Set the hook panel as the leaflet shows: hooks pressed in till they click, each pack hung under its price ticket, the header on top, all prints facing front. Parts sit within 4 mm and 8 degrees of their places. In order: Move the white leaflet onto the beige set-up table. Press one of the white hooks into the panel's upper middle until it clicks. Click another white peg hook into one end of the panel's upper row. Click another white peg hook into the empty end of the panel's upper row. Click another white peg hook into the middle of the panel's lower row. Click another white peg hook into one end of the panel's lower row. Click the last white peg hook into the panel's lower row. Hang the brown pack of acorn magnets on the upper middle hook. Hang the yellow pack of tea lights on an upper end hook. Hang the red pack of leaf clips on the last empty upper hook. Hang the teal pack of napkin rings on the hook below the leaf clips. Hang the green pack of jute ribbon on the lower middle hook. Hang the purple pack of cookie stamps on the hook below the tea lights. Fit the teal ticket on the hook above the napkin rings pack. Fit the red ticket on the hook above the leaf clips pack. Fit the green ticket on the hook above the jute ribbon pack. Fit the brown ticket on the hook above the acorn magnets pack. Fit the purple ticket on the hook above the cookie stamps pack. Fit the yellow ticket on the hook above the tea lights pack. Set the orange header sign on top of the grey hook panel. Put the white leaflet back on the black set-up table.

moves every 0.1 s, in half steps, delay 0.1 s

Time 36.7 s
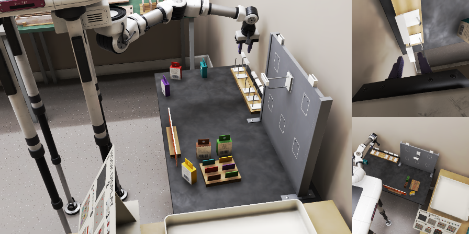C539 R580732671498597526401500489038e493658645

hold
hold
R499508502
R498518506
R497530509
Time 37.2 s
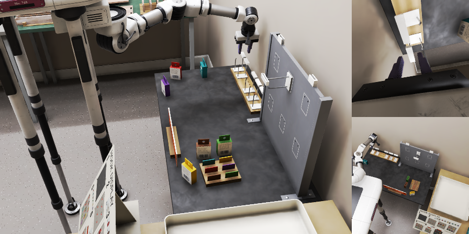C539 R579733671498597526401501488038e493659645

R499534510
R499532510
R500526506
R499514504
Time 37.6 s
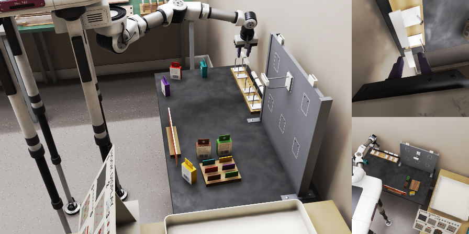C539 R579739673497597526401500488038e494663644

hold
hold
R500500500501500498462
hold
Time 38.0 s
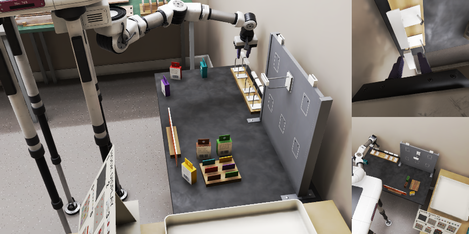C539 R579740673498597526401501488038e493663644

hold
hold
hold
hold
